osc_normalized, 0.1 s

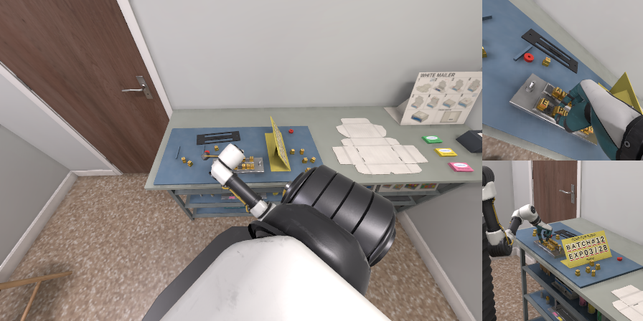R 392 -351 913, 0 1 -100, 68 -73 -1, 5, tips 15 32 124, 16 58 125, 6 45 62, -10 43 56, -22 42 51. Base. Head -46 53. Camera 42 -57 1548, 42 -43 -80, -72 -70 0

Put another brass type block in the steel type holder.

[0.000, 0.000, -0.003, 0.000, 0.000, 0.000, 1.00, -0.004, -0.041, 0.011, -0.006, 0.036, 0.014, 0.000, 0.000, 0.000, 0.000, 0.000, 0.000, 0.000, 0.000, 0.000, 0.000, 0.000, 0.000, 0.000, 0.000]
